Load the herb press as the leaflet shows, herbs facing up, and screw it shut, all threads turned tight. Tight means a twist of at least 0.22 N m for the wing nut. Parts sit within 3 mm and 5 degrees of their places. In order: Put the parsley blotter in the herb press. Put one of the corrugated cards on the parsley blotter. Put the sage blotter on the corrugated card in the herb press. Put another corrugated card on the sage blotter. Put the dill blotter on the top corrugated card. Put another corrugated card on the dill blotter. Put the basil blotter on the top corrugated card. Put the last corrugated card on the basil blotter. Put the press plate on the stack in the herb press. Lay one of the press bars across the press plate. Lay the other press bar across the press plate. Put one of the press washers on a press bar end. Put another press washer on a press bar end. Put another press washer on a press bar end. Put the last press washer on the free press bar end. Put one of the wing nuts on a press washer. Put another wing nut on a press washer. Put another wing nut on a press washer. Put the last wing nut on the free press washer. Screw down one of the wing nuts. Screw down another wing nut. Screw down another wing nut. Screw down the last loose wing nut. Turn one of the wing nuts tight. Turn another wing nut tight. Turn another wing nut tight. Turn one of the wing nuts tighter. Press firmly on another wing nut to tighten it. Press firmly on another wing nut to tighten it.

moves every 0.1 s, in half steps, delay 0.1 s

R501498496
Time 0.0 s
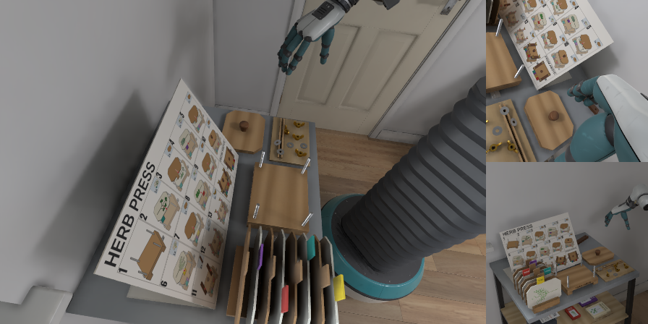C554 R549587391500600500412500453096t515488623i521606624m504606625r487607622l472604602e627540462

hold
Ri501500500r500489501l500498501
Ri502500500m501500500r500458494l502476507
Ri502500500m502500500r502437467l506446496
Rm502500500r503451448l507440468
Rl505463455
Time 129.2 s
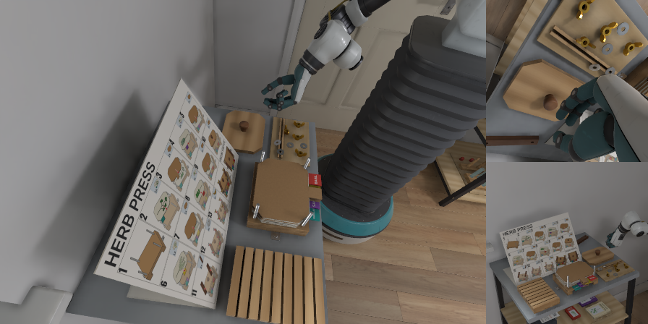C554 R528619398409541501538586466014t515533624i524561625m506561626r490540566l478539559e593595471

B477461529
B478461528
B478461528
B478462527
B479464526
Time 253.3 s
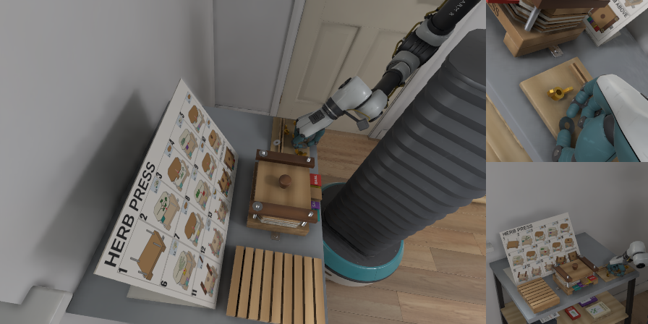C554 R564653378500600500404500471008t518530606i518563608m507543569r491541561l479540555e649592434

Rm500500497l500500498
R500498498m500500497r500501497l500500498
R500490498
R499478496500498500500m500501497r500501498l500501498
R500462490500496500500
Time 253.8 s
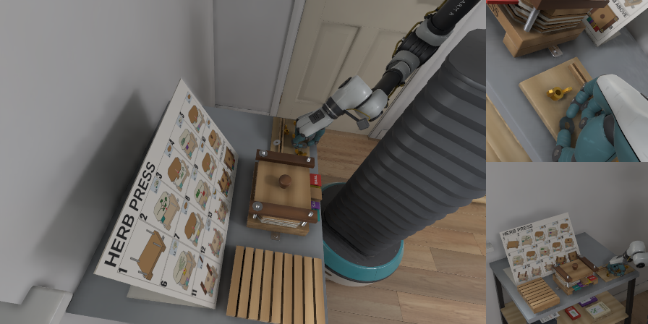C554 R564652378500600500404500471008t518530607i518563608m507543565r490541558l479540552e649592434

R496448476500490500500
R493434456500480500500m500501499r500501499l500501499
R488426437500472500500
R487420423500466500500
R484422411500460500500
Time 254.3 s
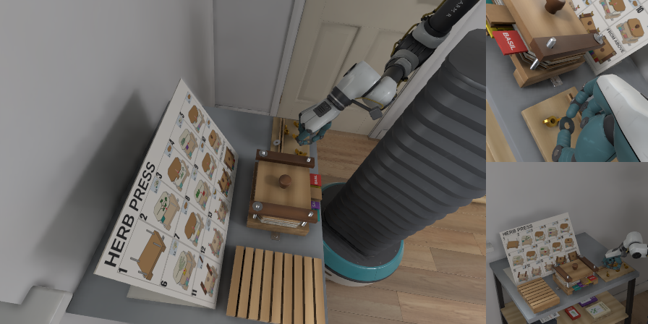C554 R562637368500600500410500456009t518530607i518563608m507545563r490542556l478541551e645593432

R483434405500456500500
R483454397500452500500
R481474389500448500500
R480488385500446500500
R479494384500446500500
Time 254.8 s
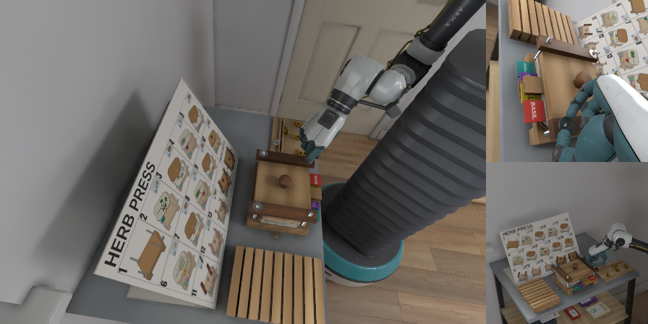C554 R557625343500600500436500423009t518530607i518563608m507545563r490542556l478541551e634598411

R479496382500444500500
R479496382500444500500
R481498391498448500500
R485502405498454500500
R491506430498466500500
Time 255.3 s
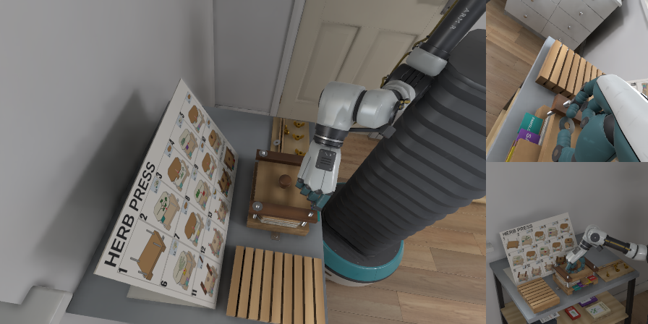C554 R552625314500600500478500402009t518530607i518563608m507545563r490542556l478541551e619594384

R496506460500480500500
R500504484500492502500
R503500495
hold
R502498500
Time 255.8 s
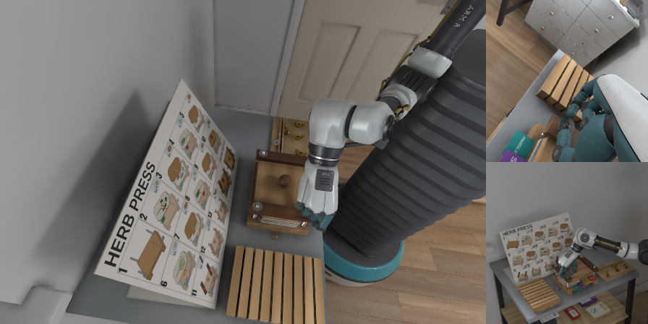C554 R551627306500600500491500400009t518530607i518563608m507545563r490542556l478541551e614589376

hold
hold
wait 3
R502496501
R503496503
hold
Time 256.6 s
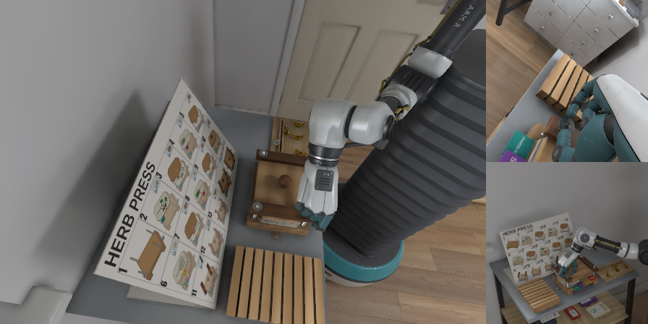C554 R550627306500600500491500400009t518530607i518563608m507545563r490542556l478541551e614589376

R504496501
Ri501493496r499501500
hold
hold
R500498498498498499500
R497498497496498499500
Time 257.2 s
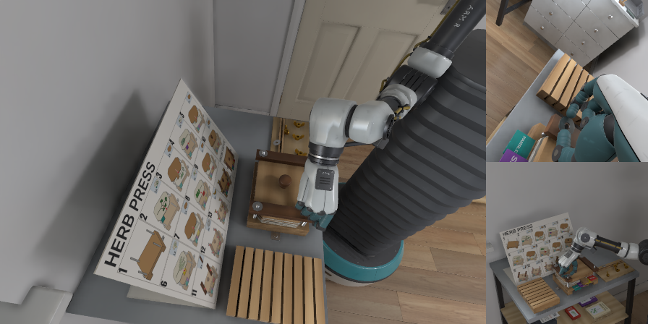C554 R551627306500600500491500400009t518530607i518563608m507545563r490543556l478542551e614590376

R498498499496500499500
R500500500
R502502501
R504506499
R504508499
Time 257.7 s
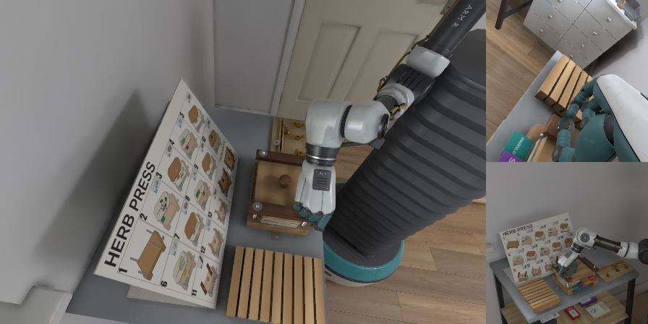C554 R550627306501600498491498400009t518530607i518563608m507545563r490543556l478542551e613590377

R504508499
R502508500
R502506500
R502504501
hold
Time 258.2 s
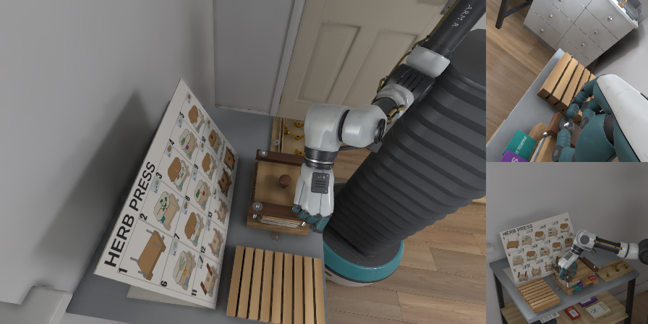C554 R550630306501600498491498400009t518530607i518563608m507545563r490543556l478542551e613590377

hold
R502498500t500502499i501497499
Rt500500501i500499500
Rt500498500i500502500
Rt500495502i499504500
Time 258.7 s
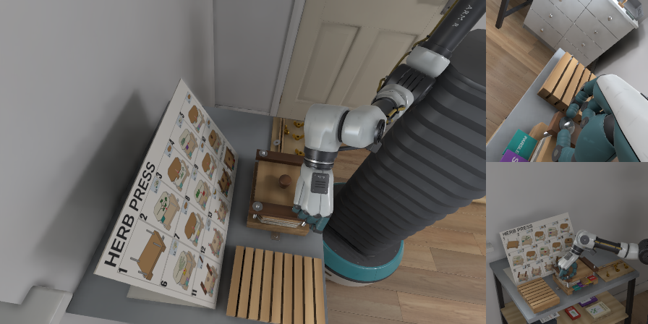C554 R550630306501600498491498400009t518530607i518563608m507545563r490543556l478542551e613590377

Rt499495500i499505500
hold
Rt500496500
hold
R503492503
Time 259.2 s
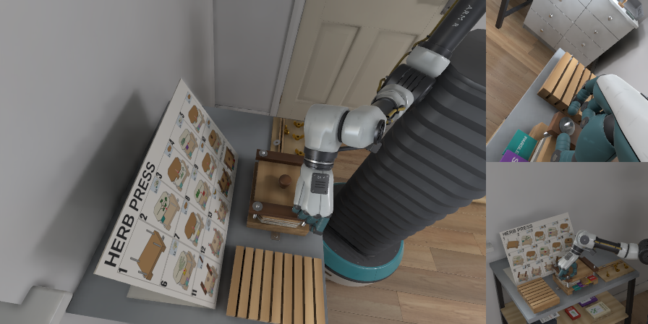C554 R550630306501600498491498400016t517525606i517568608m507545563r490543556l478542551e613590377

R502484508t500501500m500499503r500499502l500499501
R500472525499500496500m500499506r500500504l501498505
R496462550500502490500r500499504l500499504
R491456579501502485500m500500506r500499503l500499503
R488456600500502482500m500500505r501497504l501499504
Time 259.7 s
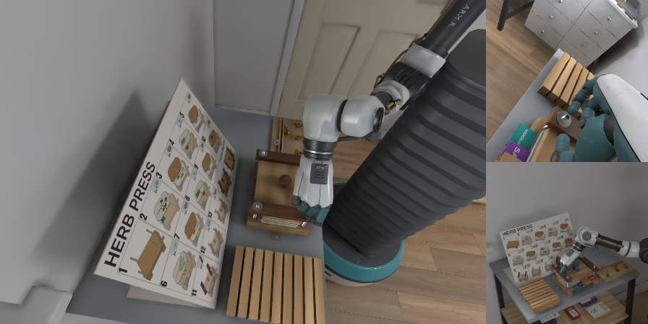C554 R549626311504600498491498400016t517525607i517568608m507544568r490542560l478540554e611590382

R486460611499502478500m500500505r500498504l501499504
R485464615499502478500
R487478613499502478500r500500502
R488504608497502480500r500500502l500500501
R488532602497502480500
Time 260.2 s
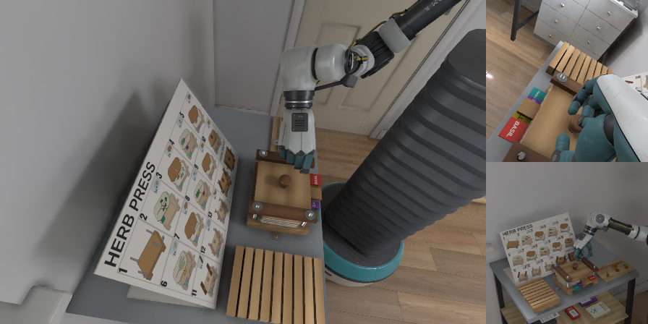C554 R546618338521598497489499401016t517525607i517568608m507544574r490540565l479539559e598586413

R489556597499502480500
R488570594500502482500
R488576594500504482500
R490574591498504484500
R490570583499502486500
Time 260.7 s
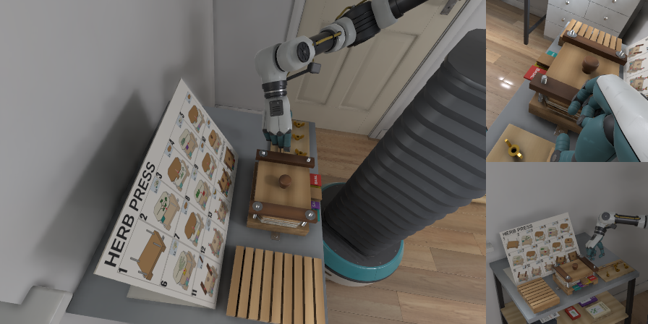C554 R543632363537593495487500401016t517525607i517568608m507544574r490540566l478539559e593577433

R494558565499500488500
R497538540500500492500
R499520519
R500508506
hold
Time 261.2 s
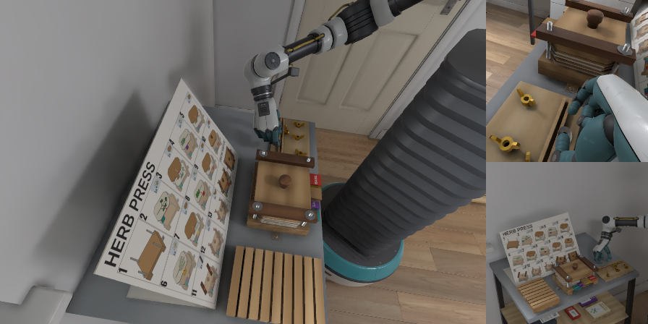C554 R542645378545589493485500401016t517525607i517568608m507544574r490540566l478539559e591576432

R502498501
hold
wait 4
R501496498
hold
hold
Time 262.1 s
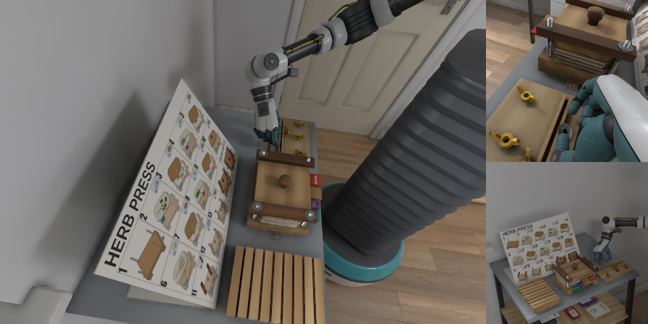C554 R541646378545589493486500401016t517525607i517568608m507544574r490540566l478539559e591576431

hold
R501506498500502500500
R501516498
R501522498
R502522500
R502516500
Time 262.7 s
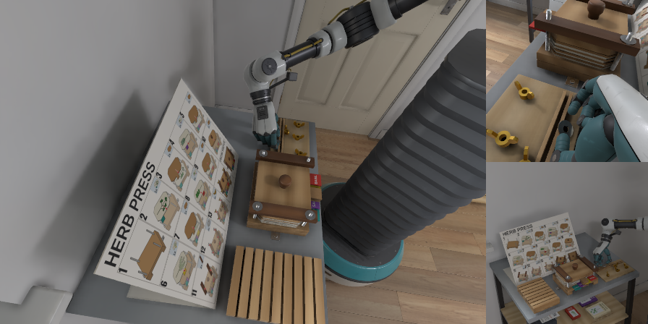C554 R541649378545589493485500401016t517525607i517568608m507544574r490540566l478539559e591577429

R502508500
hold
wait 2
Rt500505500i501495500
hold
Ri501495500
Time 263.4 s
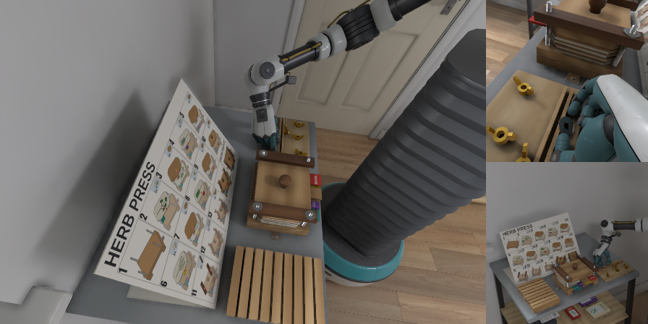C554 R541651378545589493485500401014t517526607i517567608m507544574r490540566l478539559e591578427

Rt500502500i500495500
Rt500498499i500498499
R502498500t500501498i500497498m500500498r500501498l501501499
Rt500504497i501496497m500500497r500500497l501501497
Rm500500497r500500497
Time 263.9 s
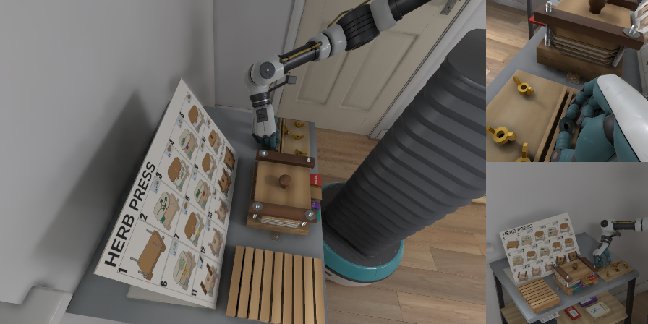C554 R541652378545589493485500401011t517528606i518562608m507544574r490540566l479539559e591578427

Rt500505498i501494498m500500497r500500497l501500497
Rm500500497r500500497
Rm500500497r500500497l500500498
Ri501493497m500500497r500500497l500500498
hold
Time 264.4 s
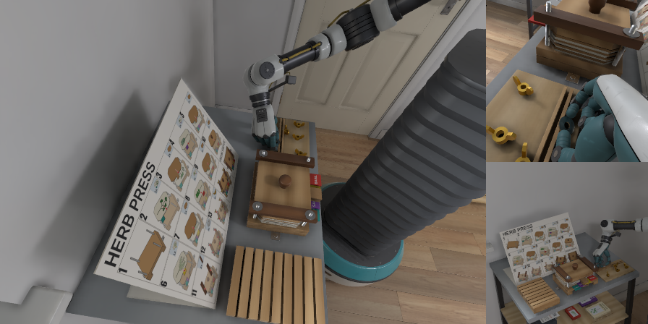C554 R541651378545589493485500401010t518529607i518563608m507544568r490540561l479540555e591578427

Rm500500497r500501497l500501498
R504492499
R503484497m500500497l500501498
R503470495501502504500
R506458490503506505500m500501498r500501499l500501499
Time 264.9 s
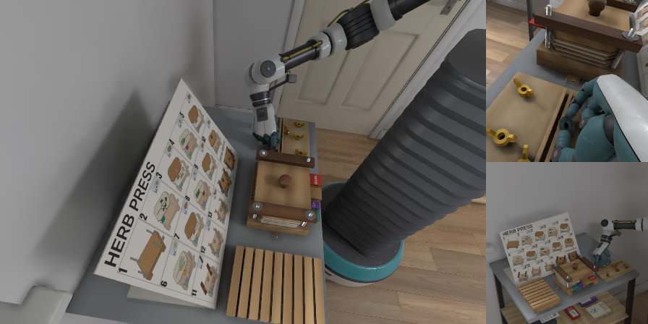C554 R541650378545589493485500401010t518529607i518563608m507544564r490541557l478541552e591577428

R515446476505512511500
R525442459506516515500
R534438444507520519500r499502499
R537434433510524522500
R541436424511528526500
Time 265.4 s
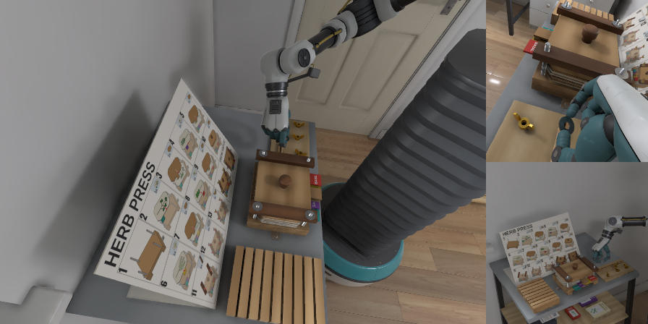C554 R546637369532594493472503404010t518529607i518563608m507545562r490543556l478542551e597575441

R542442420509530529500
R540450420509530529500
R537468425509528529500
R533484432511526526500
R523498453508518517500
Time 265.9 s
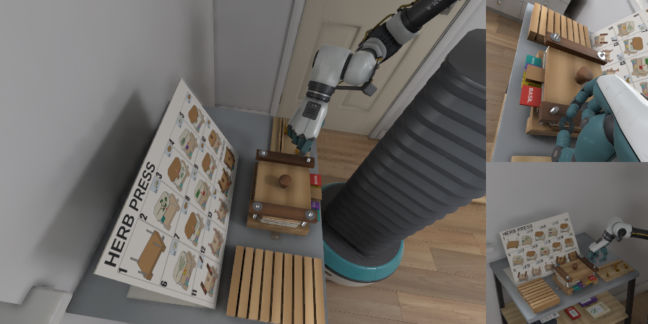C554 R555625350507600496448500415010t518529607i518563608m507545562r490543556l478542551e616590431

R512504474506510509500
hold
R501502498
R500500498500500502500
hold
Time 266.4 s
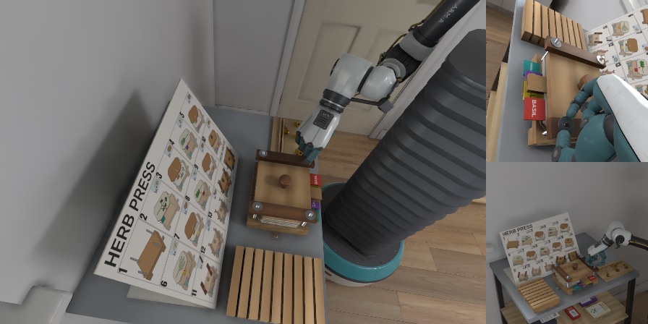C554 R556626346501600499442500418010t518529607i518563608m507545562r490543556l478542551e628597416

hold
hold
hold
R502498500
hold
hold
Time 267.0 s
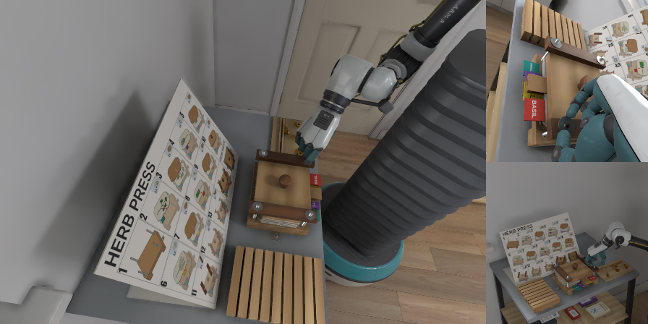C554 R556626346500600499442500418010t518529607i518563608m507545562r490543556l478542551e628597415

hold
R498498499
R494500500498500499500
R494500500
R498502499
R500504498
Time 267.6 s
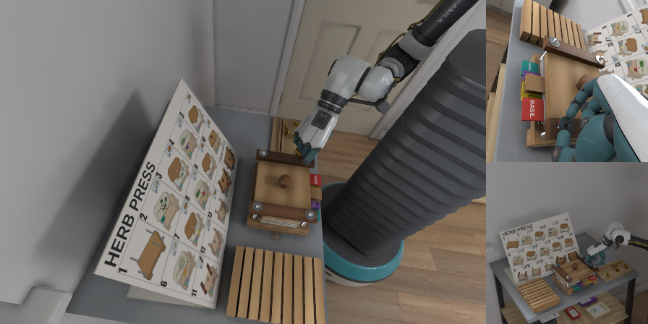C554 R555627346501600498442499418010t518529607i518563608m507545562r490543556l478542551e627596417

R501506498
R502508500
R502508500
R501508498
R501508498
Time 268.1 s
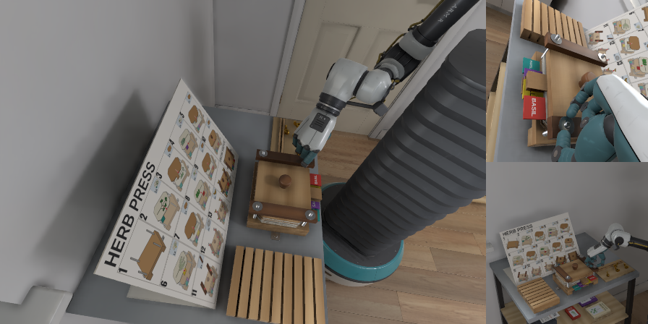C554 R555629346501600498442499418010t518529607i518563608m507545562r490543556l478542551e628597417

hold
hold
hold
Rt499503498i501495497
Rt499501499i500498499
Rt500499500i500501500
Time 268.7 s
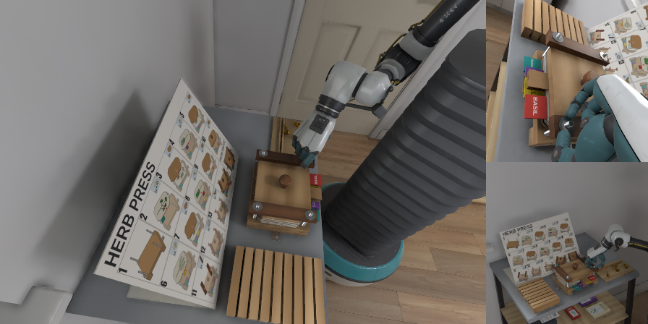C554 R555630346501600498442499418010t518529607i518563608m507545562r490543556l478542551e628597416

Rt500496500i500503500
Rt500494502i499506500
Rt499489500i499513499m500499505r500498504l501498502
Ri499511500m500498507l501497503
Rm500499508r500498507l500499504
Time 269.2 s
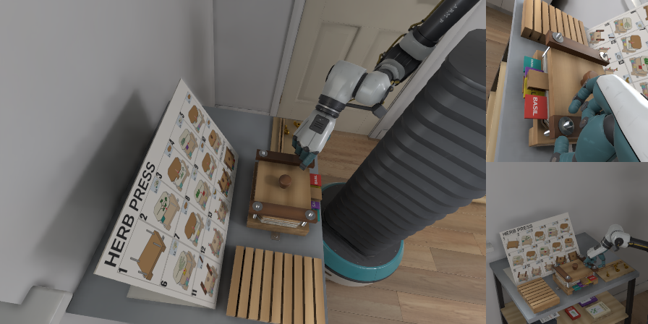C554 R555630346501600498442499418024t517520607i517573608m507544565r490542558l478540552e628597416

Rm500500506r500500504l500499503
Rm500500504r500500502
Rm500500503r500500502l501500502
R503492503500502500500l501500502
R503486514500508500500r500500502
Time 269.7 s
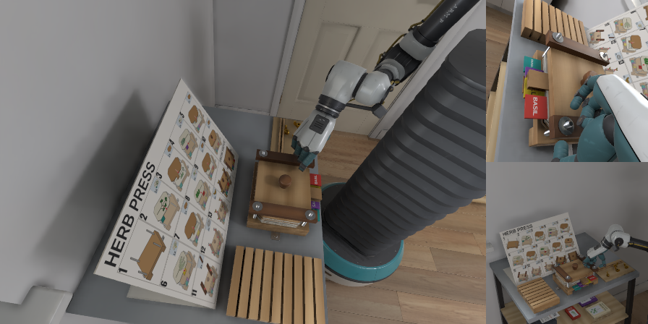C554 R555630346501600498442499418029t517517607i516577608m507543574r490541563l478539557e628597416

R505482536500522500500r500500502l500500502
R509482562502536500500
R513496587502550500500
R515510601502558500500
R517528609502564500500
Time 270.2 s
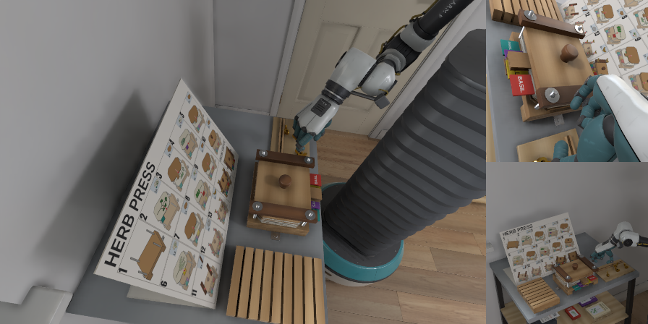C554 R557628360501600498421500438029t517517607i516577608m507543574r490541566l478539559e632594428

R515538610502564501500
R514544608502564501500
R514546606502564500500
R512546600502560500500
R510544588502554500500
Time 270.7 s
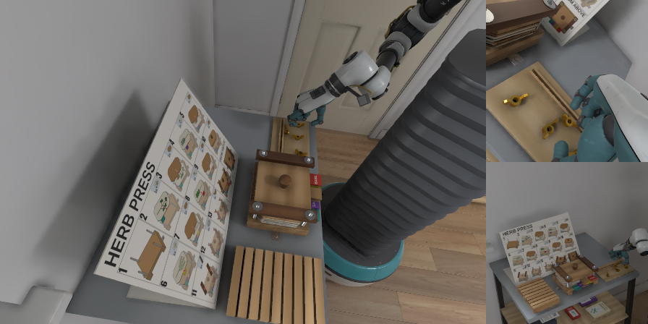C554 R561638389500600499401500490029t517517607i516577608m507543574r490541566l478539559e641586447

R507534560502538500500
R504522534502522500500
R501510514502510501500
hold
R502500500500502500500
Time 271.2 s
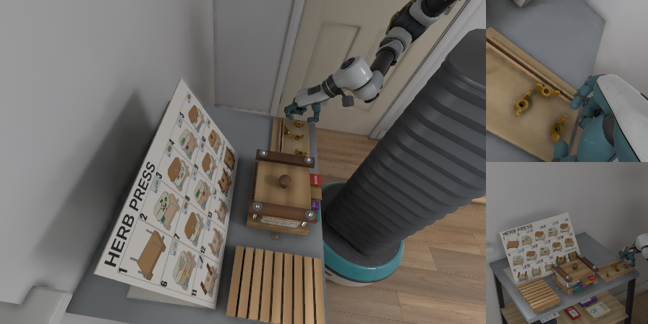C554 R562645401500600500401500514029t517517607i516577608m507543574r490541566l478539559e644582453

hold
hold
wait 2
R499498496
R497498495
hold
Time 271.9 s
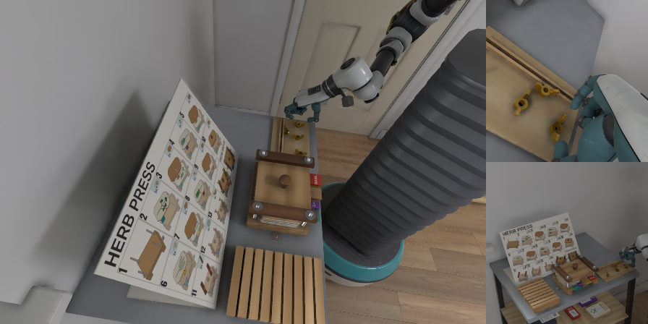C554 R562645401500600499401500515029t517517607i516577608m507543574r490541566l478539559e644582453

hold
hold
R501508498502500500500
R503516497
R501518496
R499512496
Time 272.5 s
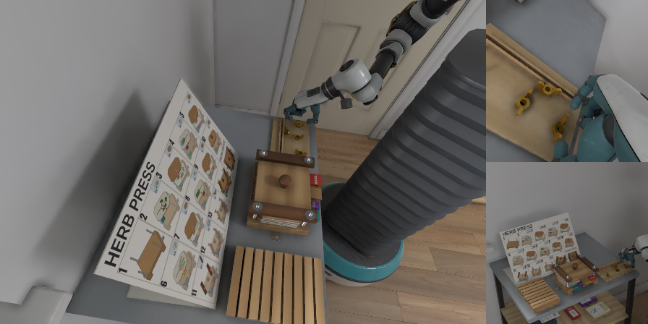C554 R562647401500600500401500515029t517517607i516577608m507543574r490541566l478539559e645583451

R500506498
hold
hold
hold
Rt500505500i500495500
hold
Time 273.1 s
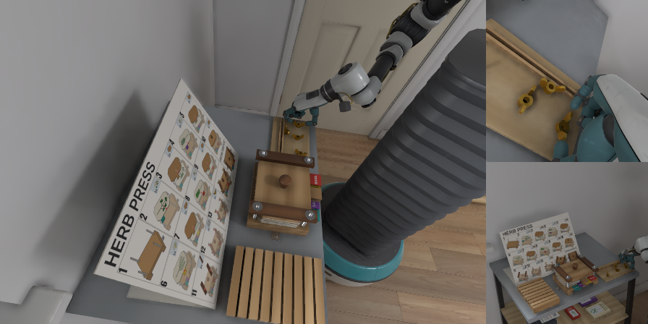C554 R562649401500600500401500515029t517517607i516577608m507543574r490541566l478539559e645584450

Ri500495500
Rt501502500i501495500
Rt500498500i500499500
Rt500501499i501497498m500500499
Rt500505498i501495497m500500497r500500497l501501498
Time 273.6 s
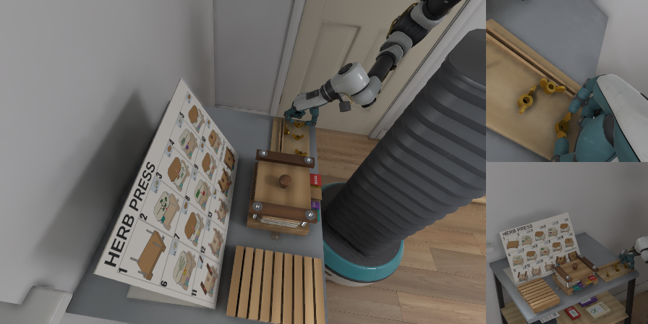C554 R562649401500600500401500515023t517520607i517571608m507543574r490541566l478539559e645584450

Rt500507498i501493497
Ri500495499m500500497r500500497l501501497
Rt500508498i501492498m500500497r500500497
Rm500500497l500500498
Rm500500497r500500497l500500498
